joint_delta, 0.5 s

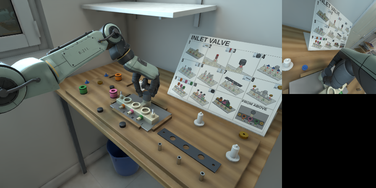R joints 42 12 90 -31 -81 59, 423 -433 87, 2 -1 -100, -19 -98 1, 16, tips 20 33 149, 21 81 150, 8 54 76, -14 52 67. Torso joints 782. Base. Camera -176 -351 448, 85 -8 -52, -11 -99 -2

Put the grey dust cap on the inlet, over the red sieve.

R465636298441281905485t501512497i502488497m500500500r500500500 B500500500
